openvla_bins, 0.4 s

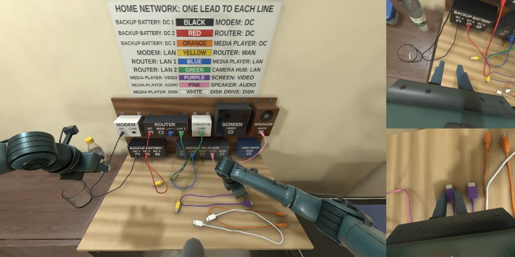R 219 282 604, 50 67 55, 15 56 -82, 19. L -318 137 455, 0 45 89, 100 -1 1, 30. Base. Head 0 34. Camera 588, 0 -83 -56

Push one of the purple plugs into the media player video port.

126 115 121 128 125 126 0 128 128 128 128 128 128 69 128 128 128 128 128
